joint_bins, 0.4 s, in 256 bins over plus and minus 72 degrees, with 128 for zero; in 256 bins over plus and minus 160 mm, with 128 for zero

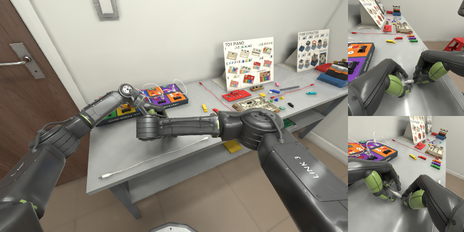R joints 84 -3 -96 91 44 -104 149, 494 87 15, 32 25 -91, 64 -77 1, 0, tips 15 41 124, 17 50 125, 7 43 68, -10 41 61, -22 40 55. L joints 67 32 -62 63 115 -77 -19, 521 107 15, -54 -36 -76, -58 81 3, 11, tips 15 -29 124, 15 -66 126, 7 -44 74, -10 -40 66, -21 -39 60. Torso joints 241. Base. Head 6 42. Camera 105 10 466, 74 7 -67, 10 -100 0

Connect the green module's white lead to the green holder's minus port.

128 128 128 128 128 128 128 1 128 128 128 128 128 128 128 128 128 128 128 128 128 128 128 128 128 128 128 128 128 128 27 128 128 128 128 130 128 128 128 128 128 128 128 128 128 128 128 128 128 128 128 128
